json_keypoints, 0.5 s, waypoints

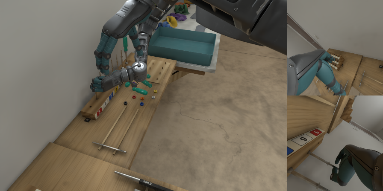R 489 -334 141, 53 -84 -12, 84 54 0, 4, tips 18 33 106, 18 61 108, 6 43 73, -10 40 66. L 514 -7 422, 0 0 -100, -100 0 0, 96, tips 15 12 123, 21 -106 124, 4 -106 125, -13 -107 122. Base. Camera 733 369 667, -46 -60 -65, -79 61 0
{"right": {"points": [424.6, -234.0, 155.4, 478.3, -341.0, 141.3, 499.0, -327.9, 141.4], "thumb": [17.8, 32.8, 106.0], "index": [18.5, 61.3, 108.1], "middle": [6.4, 43.2, 73.2], "ring": [-9.8, 40.4, 65.6]}, "left": {"points": [514.5, -6.9, 541.8, 456.5, -7.0, 421.8, 572.5, -7.0, 421.8], "thumb": [15.1, 12.0, 123.1], "index": [21.1, -105.7, 124.2], "middle": [4.0, -106.3, 125.3], "ring": [-12.5, -106.9, 121.6]}, "base": [0.0, 0.0, 0.000]}

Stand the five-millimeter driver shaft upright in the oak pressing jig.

{"right": {"points": [456.2, -162.6, 204.9, 496.9, -248.9, 131.1, 517.8, -235.5, 131.1], "index": [18.5, 61.1, 108.4], "middle": [6.4, 43.3, 73.5], "ring": [-9.8, 40.6, 66.1]}, "left": {"points": [514.5, -6.8, 541.8, 456.5, -6.8, 421.8, 572.5, -6.8, 421.8]}, "base": [0.0, -0.1, 0.000]}
